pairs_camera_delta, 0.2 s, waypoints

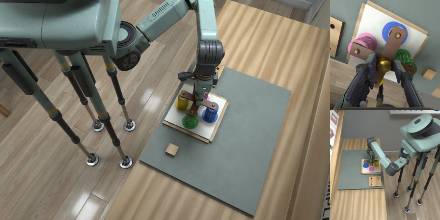R 130 -51 956, 0 48 88, -4 88 -48, 35. Base. Camera 1819, 0 -48 -88

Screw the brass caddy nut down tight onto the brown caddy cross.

position x=+0 y=+0 z=+0 rotation rx=+0.0 ry=-13.9 rz=-25.5 | base forward=+0 left=+0 turn_left=+0.0
